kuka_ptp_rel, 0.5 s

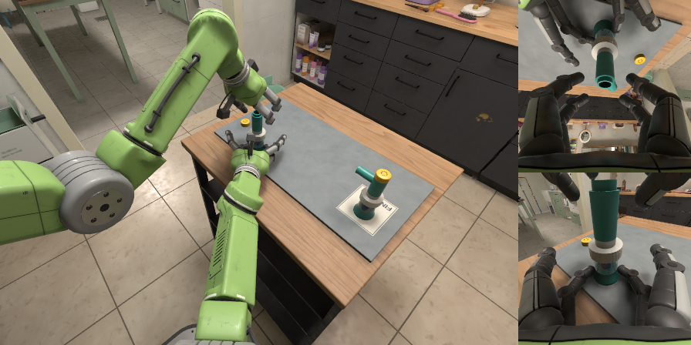R joints -48 22 -6 65 -55 -7 149, 557 297 46, 72 67 -21, 68 -73 -1, 126, tips 18 -78 145, 18 74 147, -18 28 150, -18 -24 150. L joints 11 -17 58 80 33 -108 -54, 575 303 143, 52 14 -84, -22 98 2, 60, tips 19 38 147, 18 -37 147, -18 -33 147, -18 32 147. Torso joints 743. Base. Camera 211 -125 528, 43 51 -75, 76 -65 0

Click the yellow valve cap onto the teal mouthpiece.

R: PTP_REL {A1 -0.01, A2 -0.10, A3 0.28, A4 -0.13, A5 0.59, A6 -0.06, A7 -0.57}
L: PTP_REL {A1 12.78, A2 17.01, A3 -5.72, A4 -12.34, A5 12.83, A6 -2.81, A7 -16.24}
L: GRIP(52.7)
L: SET_thumb({thumb_x 0.0, thumb_y -2.4, thumb_z 0.3})
L: SET_index({index_x 0.0, index_y 3.0, index_z 0.1})
